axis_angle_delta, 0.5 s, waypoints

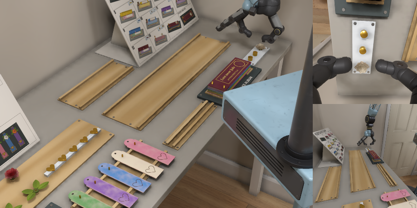R 608 -171 71, 3 2 -100, 84 54 4, 36, tips 0 -32 158, 30 125 157, 0 27 160, -30 125 157. Camera -551 719 853, 73 -33 -60, -41 -91 -1

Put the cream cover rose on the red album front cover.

position: 2.3 -3.8 -0.3; rotation: 0.39 -0.92 -0.01 0.7; gripper: 3.4; thumb: 0.0 0.2 0.0; index: 0.0 0.0 0.0; middle: 0.0 0.0 0.0; ring: 0.0 0.0 0.0
